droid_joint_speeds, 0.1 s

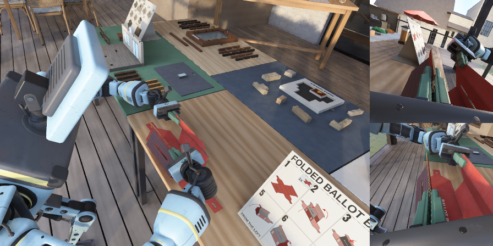R joints 124 34 -84 85 -26 60 87, 536 -4 961, -28 90 -32, 86 39 34, 3. L joints 88 61 -53 108 -21 25 -76, 581 167 959, 41 -91 8, -91 -41 9, 3. Torso joints 271. Base. Camera 439 -575 1587, 17 75 -64, 98 -16 8

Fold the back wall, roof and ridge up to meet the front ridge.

[-0.06, -0.24, 0.07, -0.40, -0.07, 0.07, -0.32, 1.00, -0.08, 0.08, -0.07, 0.16, 0.15, -0.16, 0.35, 1.00, 0.000, 0.000, 0.000, 0.00]
